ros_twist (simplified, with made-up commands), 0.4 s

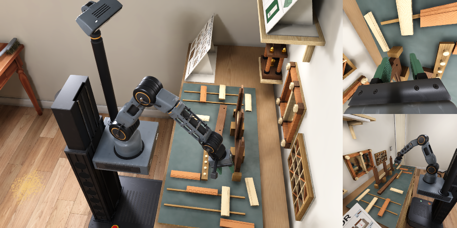R 554 -123 122, 39 -2 -92, -92 -1 -39, 46. Base. Camera 477 -956 1322, -13 68 -72, 99 16 -3

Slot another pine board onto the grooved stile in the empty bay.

twist: {linear: {x: 0.024, y: -0.198, z: -0.053}, angular: {x: 0.04, y: 0.72, z: 0.03}}
gripper: {position: 0.046}
cmd_vel: {linear: {x: 0.000, y: 0.000}, angular: {z: 0.000}}
